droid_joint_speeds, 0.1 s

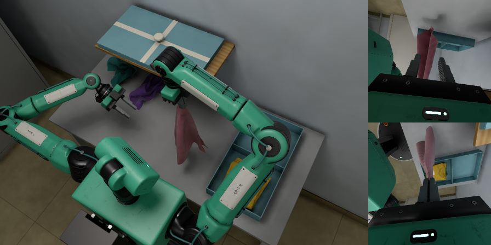R joints 136 15 -85 93 135 -110 -4, 393 -4 511, -1 -13 -99, 100 -2 -1, 2. L joints 71 94 -67 128 145 -62 -68, 385 284 256, 0 -85 -53, 100 0 0, 40. Torso joints 585. Base. Camera -96 -393 1452, 39 32 -86, 52 -85 -8

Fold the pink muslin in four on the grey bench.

[0.10, 0.04, -0.14, -0.02, 0.10, 0.13, 0.36, 1.00, -0.02, -0.02, -0.02, 0.00, 0.03, 0.05, -0.02, 0.64, 0.000, 0.000, 0.000, 0.00]
